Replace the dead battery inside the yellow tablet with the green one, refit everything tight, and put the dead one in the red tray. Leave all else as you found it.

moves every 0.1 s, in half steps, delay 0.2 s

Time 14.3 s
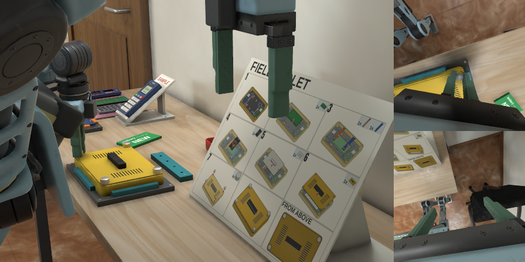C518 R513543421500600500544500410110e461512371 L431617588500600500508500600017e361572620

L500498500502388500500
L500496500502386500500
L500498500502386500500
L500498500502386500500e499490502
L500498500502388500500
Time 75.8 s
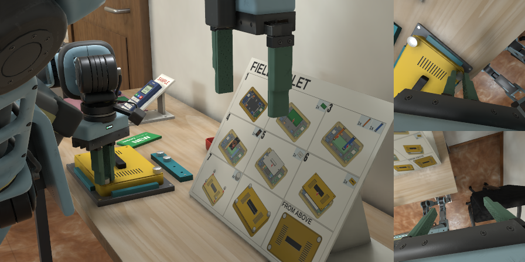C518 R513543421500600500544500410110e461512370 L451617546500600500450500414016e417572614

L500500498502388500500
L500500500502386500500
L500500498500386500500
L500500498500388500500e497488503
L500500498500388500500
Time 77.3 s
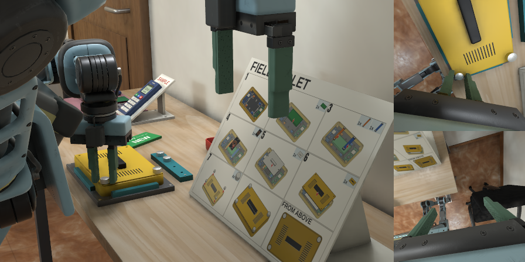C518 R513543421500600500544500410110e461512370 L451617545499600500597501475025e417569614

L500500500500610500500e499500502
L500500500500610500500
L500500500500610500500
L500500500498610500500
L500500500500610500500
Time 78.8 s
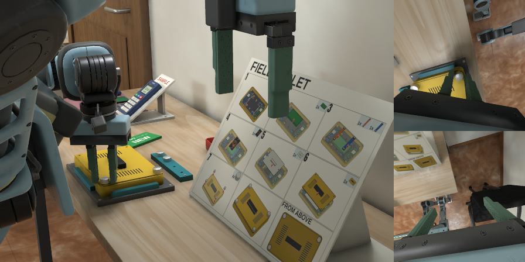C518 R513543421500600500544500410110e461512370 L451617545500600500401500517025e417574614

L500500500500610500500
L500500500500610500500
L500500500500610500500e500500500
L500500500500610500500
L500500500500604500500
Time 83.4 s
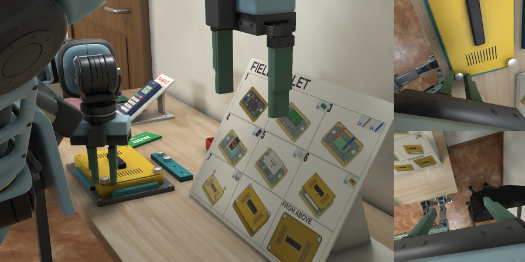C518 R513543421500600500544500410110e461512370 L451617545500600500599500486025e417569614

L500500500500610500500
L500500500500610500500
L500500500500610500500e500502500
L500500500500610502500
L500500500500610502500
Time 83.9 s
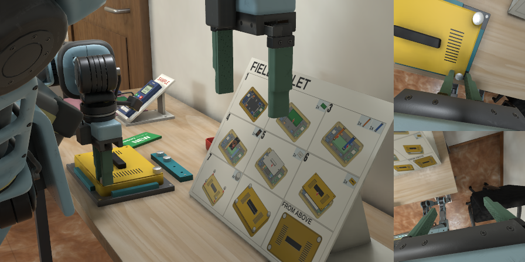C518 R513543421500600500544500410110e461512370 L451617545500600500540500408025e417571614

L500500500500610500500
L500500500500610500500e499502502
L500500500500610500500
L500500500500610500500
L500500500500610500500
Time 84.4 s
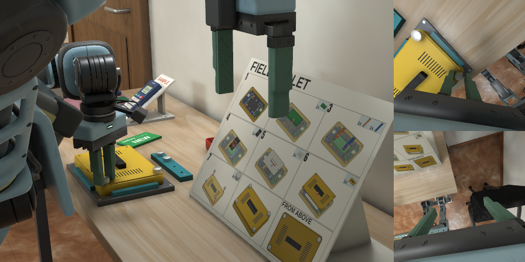C518 R513543421500600500544500410110e461512370 L451617545500600500443500418025e417572614

L500500500500612500500e500502500
L500500500500610500500
L500500500500610500500
L500500500500610500500
L500500500500610500500e500502500
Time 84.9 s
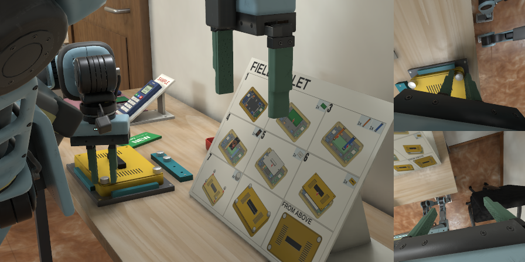C518 R513543421500600500544500410110e461512370 L451617545500600500400500506025e417573614

L500500500500610500500
L500500500500610500500
L500500500500610500500
L500500500500610500500e500502500
L500500500500604500500
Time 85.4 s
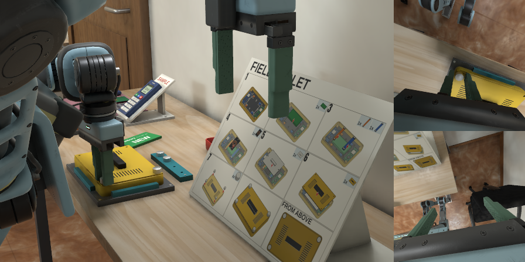C518 R513543421500600500544500410110e461512370 L451617545500600500453500588025e417575614

L500500500500566500500
L500500500500524500500
hold
L500500500500500500484
hold
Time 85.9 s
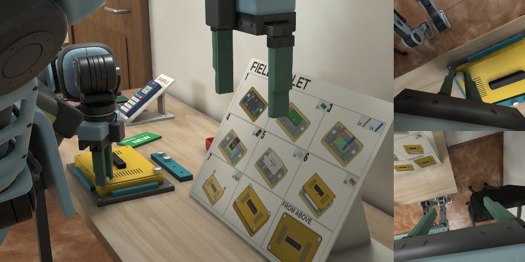C518 R513543421500600500544500410110e461512371 L451617545500600500522500598025e417576614

hold
hold
L500500500500492500500
L500500500500454500500
L500500500500414500500
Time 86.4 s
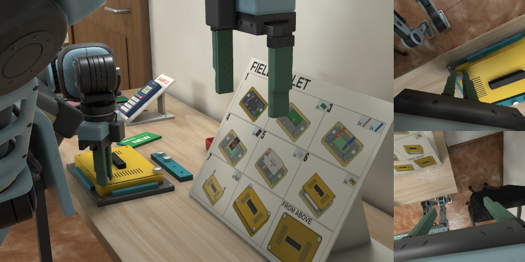C518 R513543421500600500544500410110e461512371 L451617545500600500522500598016e417576614

L500500500500394500500e500490500
L500500500500390500500
L500500500500390500500
L500500500500390500500
L500500500500388500500e500492500
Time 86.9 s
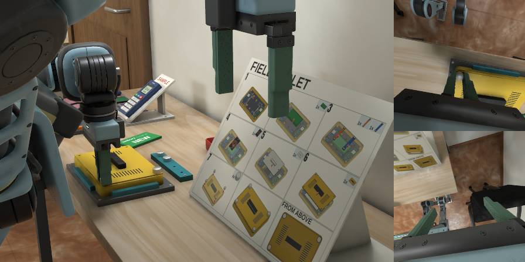C518 R513543421500600500544500410110e461512371 L451617545500600500451500587016e417575614

L500500500500390500500
L500500500500390500500
L500500500500390500500
L500500500500388500500e500492500
L500500500500390500500
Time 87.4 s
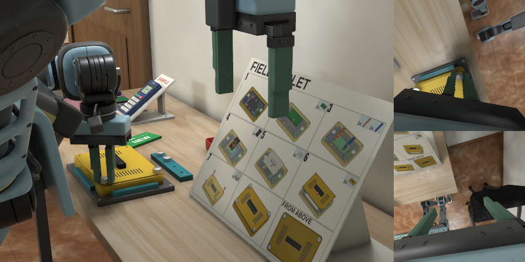C518 R513543421500600500544500410110e461512370 L451617546500600500400500504016e417574614

L500500500500390500500
L500500500500390500500e498490500
L500500500500388500500
L500502500500388500500
L500502500500390500500
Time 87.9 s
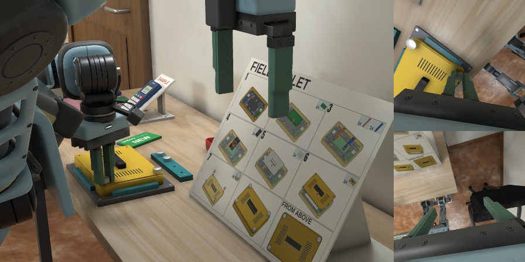C518 R513543421500600500544500410110e461512370 L451616546500600500445500417016e417572614

L500502500500390500500
L500502500500390500500e501492498
L500502500500390500500
L500502500500390500500
L500502500500390500500e498492500
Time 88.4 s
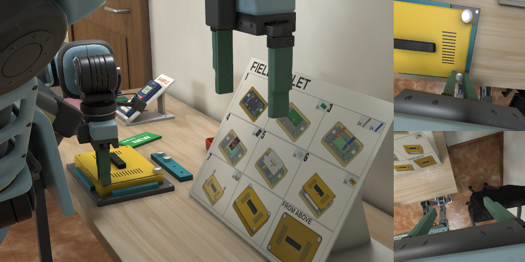C518 R513543421500600500544500410110e461512370 L451616545500600500543500410016e417571614

L500502500500390500500
L500502500500396500510
L500502500500434500509
L500500500500476500500
hold
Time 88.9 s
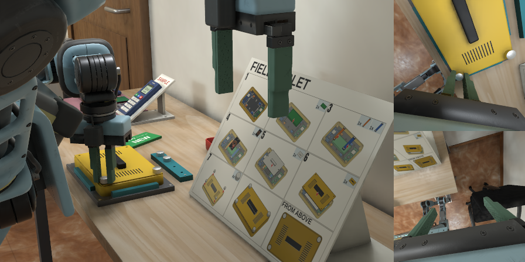C518 R513543421500600500544500410110e461512370 L451617546500600500599500487025e416569615

L500500500500508500500
L500500500500546500500
L500500500500586500500e503502497
L500500500500606500500
L500500500500610500500
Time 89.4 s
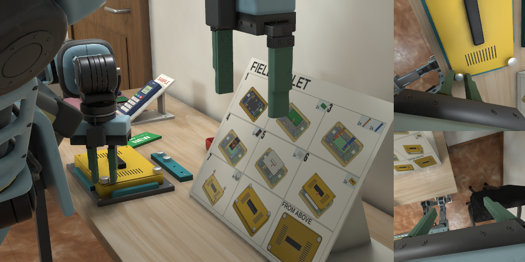C518 R513543421500600500544500410110e461512370 L451617546500600499599500484025e416570615

L500500500500610500500e501502498
L500500500500610500500
L500500500500612500500
L500500500500612500500
L500500500500610500500e503502497
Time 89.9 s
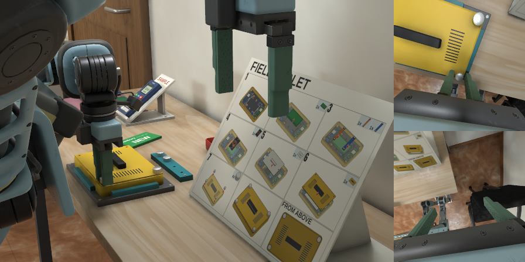C518 R513543421500600500544500410110e460512370 L451616545500600500540500408025e416570614

L500500500500610500500
L500500500500610500500
L500500500500610500500
L500500500500610500500e500500500
L500500500500610500500
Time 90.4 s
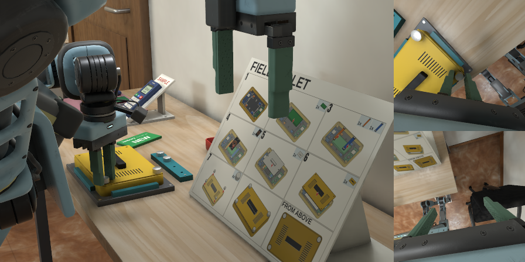C518 R513543421500600500544500410110e461512371 L451617545500600500442500418025e417572614

L500500500500610500500
L500502500500610500500
L502500500500610500500e502502500
L500500500500610500500
L500500500500610500500
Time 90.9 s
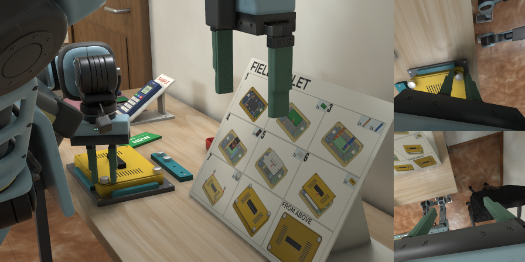C518 R513543421500600500544500410110e461512371 L451617545500600500400500507025e417574614

L500500500500610500500
L500500500500610500500e500500500
L500500500500610500500
L500500500500610500500
L500500500500604500500
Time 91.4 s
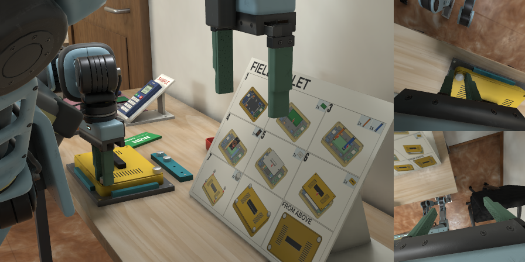C518 R513543421500600500544500410110e461512370 L451617545500600500453500588025e417575614

L500500500500566500500
hold
hold
L500500500500500500484
hold
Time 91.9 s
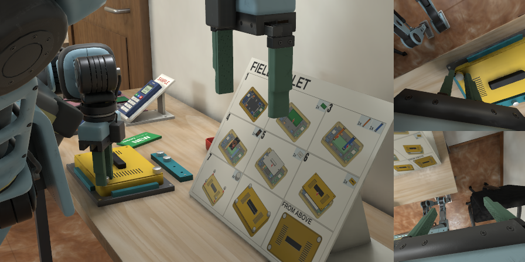C518 R513543421500600500544500410110e461512370 L451617545500600500521500598025e418576614

hold
hold
hold
hold
L500500500500454500500
L500500500500408500500e499490502
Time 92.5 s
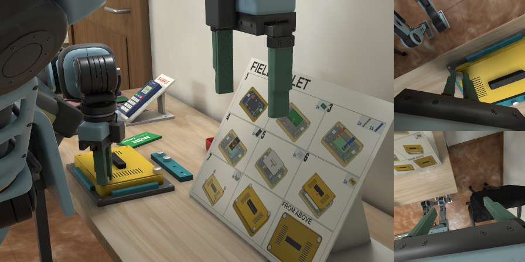C518 R513543421500600500544500410110e461512370 L451617545500600500521500598016e418576614

L500500500500392498500
L500500500500390498500
L500500500500390500500
L500500500500390500500e500492500
L500500500500390500500
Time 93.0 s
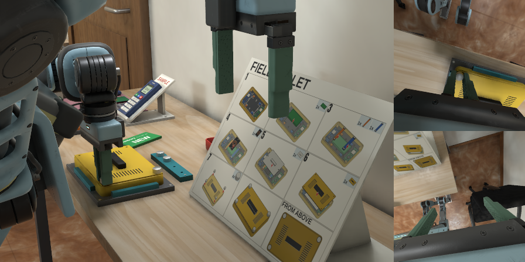C518 R513543421500600500544500410110e461512371 L451617546500600500434500575016e417575614

L500500498500390500500
L500500498500390500500
L500500498500390500500e499492502
L500500500500390500500
L500500500500388500500
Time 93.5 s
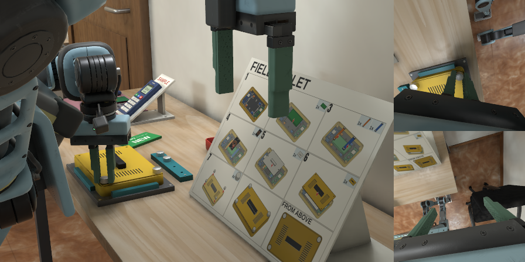C518 R513543421500600500544500410110e461512371 L451617546500600500400500493016e417574614

L500500500500388500500
L500500498500390500500e500490500
L500500498500390500500
L500500500500390500500
L500500500500390500500
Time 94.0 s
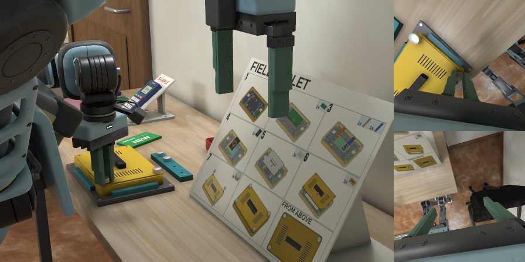C518 R513543421500600500544500410110e461512370 L451617546500600500454500411016e417572614

L500500500502390500500e502492500
L500500500502390500500
L500500500500390500500
L500498500500388500500e498488500
L500498500500388500500
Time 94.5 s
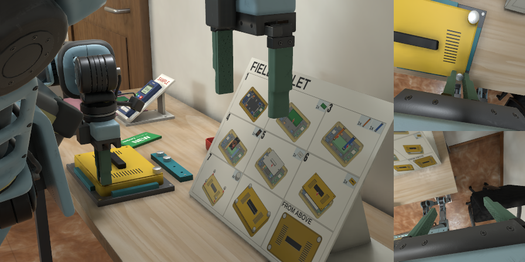C518 R513543421500600500544500410110e461512370 L451617545500600500551500414016e417571614

L500496500500390500500
L500496500500398500500
L500496500500436500500
L500498500500476500500
L500500500
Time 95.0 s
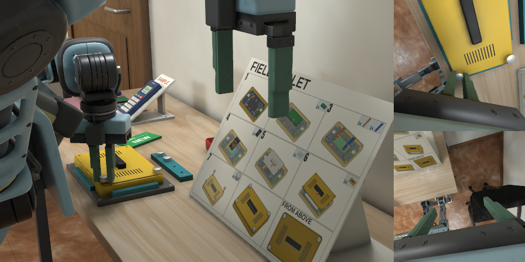C518 R513543421500600500544500410110e461512370 L451616545500600500600500493016e416569614

hold
L502498500500502500500
L505484505500514500500
L512472514500530500500
L526474531500554500500
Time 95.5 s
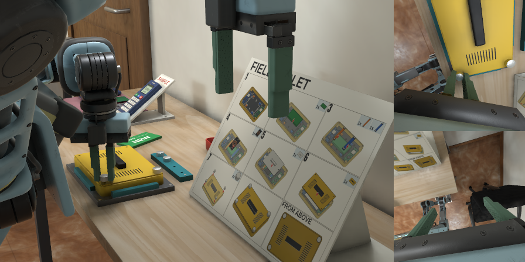C518 R513543421500600500544500410110e461512370 L451615546500600500600500496016e416568614

L540484546500576500500e481498509
L548492554500586500500e481500509
L551498558500586500500
L551500558500588500500
L551500558502588500500
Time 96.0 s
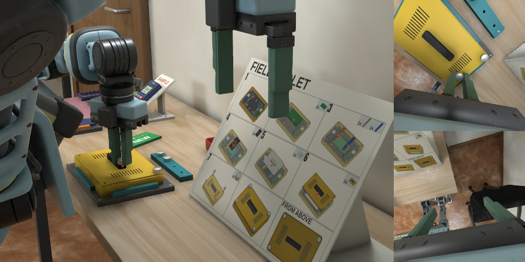C518 R513543421500600500544500410110e461512370 L460610556500600499580500440016e413567616

L551500560502588500500
L551500560500588500500e502500500
L553502559500588500500e504498499
L551504558500588498500e509502496
L545512551500588500500e511508495
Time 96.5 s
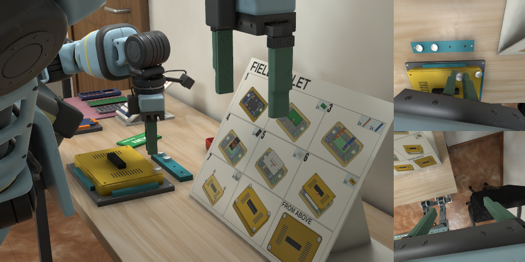C518 R513543421500600500544500410110e461512370 L474610572499600500512500401016e412569616

L537522543500582500500e511510495
L522538523502554500500
L508544508
L500528500500504498500
L498510499
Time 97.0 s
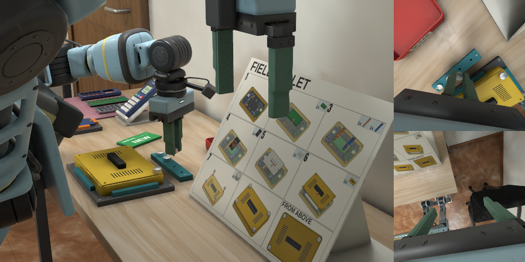C518 R513543421500600500544500410110e461512370 L484616582499600500450500413016e415572615

L500500498
hold
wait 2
L500502500
L500504500
L500506500
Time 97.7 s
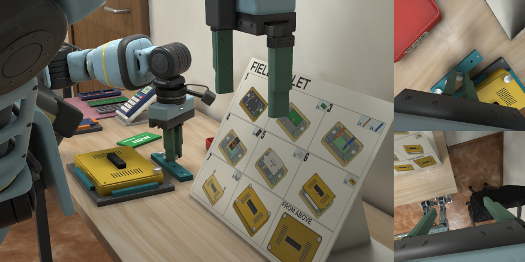C518 R513543421500600500544500410110e461512370 L484619582500600500450500414016e414573615

L500508500
L500510500
L500510500
L500510500
L500510500
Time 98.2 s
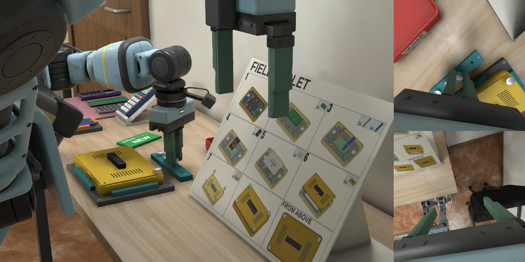C518 R513543421500600500544500410110e461512370 L484621582500600500450500414016e414574615

L500508500
L500508500
L500506500
L500504500
hold
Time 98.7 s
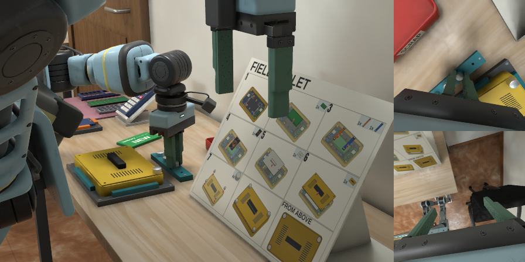C518 R513543421500600500544500410110e461512370 L484623582500600500450500414016e414575615

hold
L500502500500500500512
hold
hold
hold
L500488500
